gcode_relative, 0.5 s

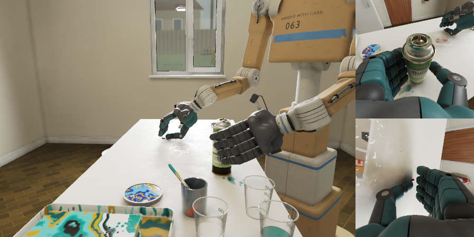R 532 -422 34, 44 -57 -69, 43 -55 72, 8, tips 0 -18 180, 43 15 184, 14 15 184, -14 15 184, -43 15 184. L 621 12 104, 33 -82 -47, -93 -37 0, 59, tips 0 52 180, 43 -32 183, 14 -33 183, -14 -32 183, -43 -32 183. Camera 1227 492 365, -62 -75 -22, -77 64 -1

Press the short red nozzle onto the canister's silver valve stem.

T1 G91 G1 X2.1 Y-3.5 Z5.1 A-0.1 B-0.6 C-0.1 S8.3
T1 M100 (thumb) 0.0 1.7 -0.2
T2 G91 G1 X0.2 Y-0.3 Z-0.2 A0.0 B0.0 C0.0 S43.9
